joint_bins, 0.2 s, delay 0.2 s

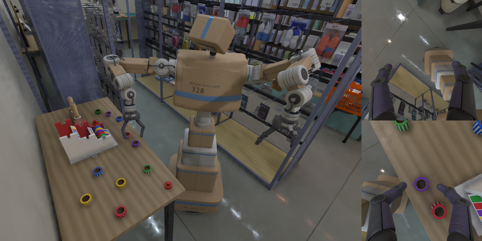R joints 35 92 -41 136 -63 -12 -151, 310 -404 70, 36 13 -92, 22 -97 -6, 65, tips 0 -41 147, 0 41 147. L joints 130 21 -125 76 -81 39 -133, 453 280 235, 0 0 -100, 0 -100 0, 126, tips 0 75 146, 0 -74 147. Torso joints 497. Base. Camera 1060 -108 772, -80 -4 -60, -8 100 5

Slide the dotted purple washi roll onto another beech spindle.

126 127 126 127 131 125 120 131 128 128 128 128 128 128 128 128 128 128 128 128 128 255 128 128 128 128 128 128 128 128 128 128
